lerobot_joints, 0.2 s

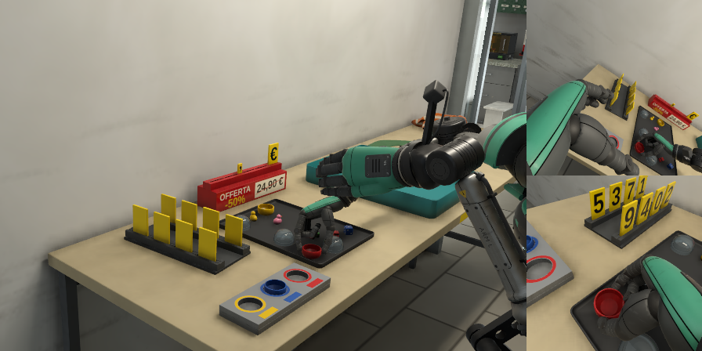R joints 53 82 -60 118 59 -34 71, 518 -251 878, 12 52 -85, 97 -23 0, 28, tips 15 16 125, 15 75 126, 6 44 74, -10 40 66, -21 39 60. L joints 60 36 -13 110 83 -77 65, 512 88 1190, -13 -89 -43, -99 11 5, 96, tips 15 12 123, 21 -106 124, 4 -106 125, -13 -107 122, -28 -104 102. Torso joints 222. Base. Camera 748 994 1480, -8 -94 -32, -100 7 5
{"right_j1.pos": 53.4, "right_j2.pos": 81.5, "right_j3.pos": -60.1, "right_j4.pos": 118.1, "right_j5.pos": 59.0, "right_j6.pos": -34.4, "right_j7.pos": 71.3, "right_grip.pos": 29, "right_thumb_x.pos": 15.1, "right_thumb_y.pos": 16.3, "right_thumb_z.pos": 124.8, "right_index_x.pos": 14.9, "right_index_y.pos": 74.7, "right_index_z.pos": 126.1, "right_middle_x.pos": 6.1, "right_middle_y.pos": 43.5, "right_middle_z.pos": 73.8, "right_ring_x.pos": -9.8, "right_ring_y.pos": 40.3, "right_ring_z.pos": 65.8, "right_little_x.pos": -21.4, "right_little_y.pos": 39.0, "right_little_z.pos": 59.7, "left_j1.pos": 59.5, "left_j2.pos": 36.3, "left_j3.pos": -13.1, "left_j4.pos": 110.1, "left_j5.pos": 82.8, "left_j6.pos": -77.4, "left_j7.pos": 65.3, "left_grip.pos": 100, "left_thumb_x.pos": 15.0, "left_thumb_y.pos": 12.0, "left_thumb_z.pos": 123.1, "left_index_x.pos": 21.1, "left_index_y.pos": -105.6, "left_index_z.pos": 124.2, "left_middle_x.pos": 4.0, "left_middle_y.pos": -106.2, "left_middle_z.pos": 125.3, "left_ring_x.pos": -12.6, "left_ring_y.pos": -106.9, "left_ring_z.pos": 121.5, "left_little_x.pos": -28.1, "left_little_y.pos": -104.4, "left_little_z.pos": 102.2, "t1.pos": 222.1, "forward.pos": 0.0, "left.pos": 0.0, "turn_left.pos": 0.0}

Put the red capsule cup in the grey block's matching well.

{"right_j1.pos": 53.4, "right_j2.pos": 81.5, "right_j3.pos": -60.1, "right_j4.pos": 118.1, "right_j5.pos": 59.0, "right_j6.pos": -34.4, "right_j7.pos": 71.3, "right_grip.pos": 13, "right_thumb_x.pos": 15.1, "right_thumb_y.pos": 22.3, "right_thumb_z.pos": 123.8, "right_index_x.pos": 15.9, "right_index_y.pos": 67.7, "right_index_z.pos": 124.1, "right_middle_x.pos": 6.1, "right_middle_y.pos": 43.5, "right_middle_z.pos": 71.8, "right_ring_x.pos": -9.8, "right_ring_y.pos": 40.3, "right_ring_z.pos": 63.8, "right_little_x.pos": -21.4, "right_little_y.pos": 39.0, "right_little_z.pos": 57.7, "left_j1.pos": 59.5, "left_j2.pos": 36.3, "left_j3.pos": -13.1, "left_j4.pos": 110.1, "left_j5.pos": 82.8, "left_j6.pos": -77.4, "left_j7.pos": 65.3, "left_grip.pos": 100, "left_thumb_x.pos": 15.0, "left_thumb_y.pos": 12.0, "left_thumb_z.pos": 123.1, "left_index_x.pos": 21.1, "left_index_y.pos": -105.6, "left_index_z.pos": 124.2, "left_middle_x.pos": 4.0, "left_middle_y.pos": -106.2, "left_middle_z.pos": 125.3, "left_ring_x.pos": -12.6, "left_ring_y.pos": -106.9, "left_ring_z.pos": 121.5, "left_little_x.pos": -28.1, "left_little_y.pos": -104.4, "left_little_z.pos": 102.2, "t1.pos": 222.1, "forward.pos": -0.1, "left.pos": 0.0, "turn_left.pos": 0.0}
